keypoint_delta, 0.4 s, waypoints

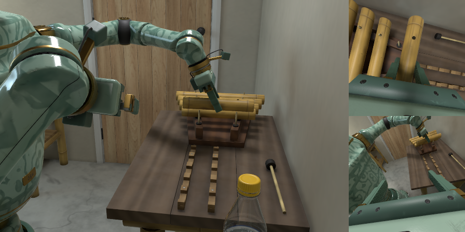R -127 186 558, 6 44 90, 99 9 -11, 110. L 139 350 1029, 44 89 -7, -15 0 -99, 37. Base. Camera 1287, 0 35 94, 100 0 0

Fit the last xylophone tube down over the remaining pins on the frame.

R500500500 L505506529505499537494499463 B500500500
